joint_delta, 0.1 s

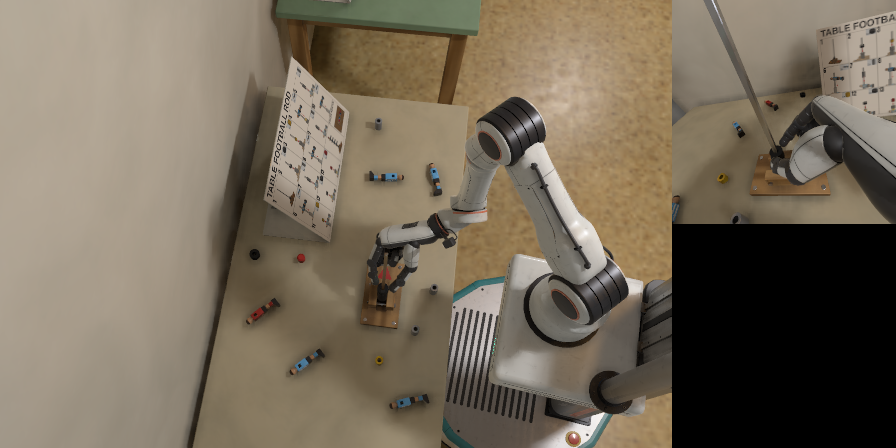R joints 40 49 133 -56 -67 75, 463 -26 105, 10 71 -70, 99 -14 1, 13, tips 23 43 176, 22 90 177, 10 64 89, -14 61 80, -31 59 72. Torso joints 589. Base. Camera 403 455 1759, 12 -34 -93, -97 -25 -4

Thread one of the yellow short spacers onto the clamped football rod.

R526493499479502507504t500496500i500503500m500498505r500497504l500499504 B500500500
